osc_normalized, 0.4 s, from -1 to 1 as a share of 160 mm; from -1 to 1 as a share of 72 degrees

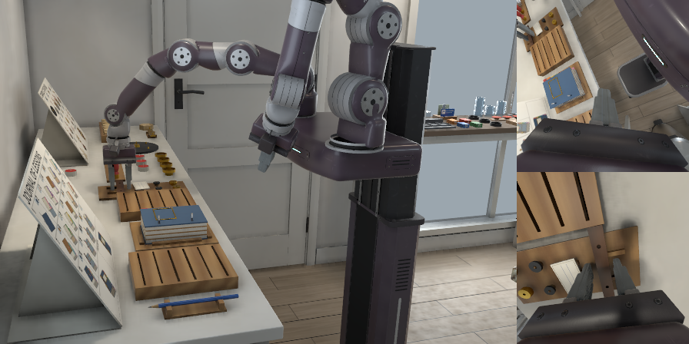R 540 -396 888, 0 0 -100, 100 -3 0, 38. L 242 96 1072, 3 -52 -85, -77 54 -35, 0. Base. Camera 645 1284 1426, -30 -91 -28, -95 30 3

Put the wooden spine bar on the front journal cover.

[0.000, 0.000, -0.005, 0.000, 0.000, 0.000, 0.85, 0.000, 0.000, 0.000, 0.000, 0.000, 0.000, 0.99, 0.000, 0.000, 0.000]
